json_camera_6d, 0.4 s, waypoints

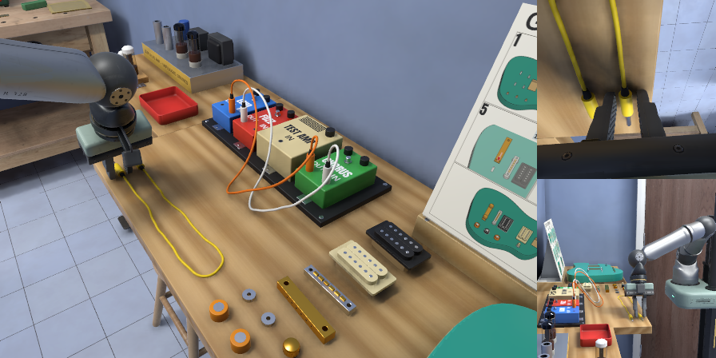R -280 -19 759, -23 55 80, -80 36 -48, 22. Camera 458, 0 -80 -60
{"arm": {"position": [-0.280, -0.019, 0.759], "rotation": [0.554, 0.751, -0.359, -0.800, 0.359, -0.481], "gripper": 0.022}}

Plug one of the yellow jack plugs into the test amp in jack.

{"arm": {"position": [-0.280, -0.019, 0.759], "rotation": [0.554, 0.751, -0.359, -0.800, 0.360, -0.480], "gripper": 0.000}}
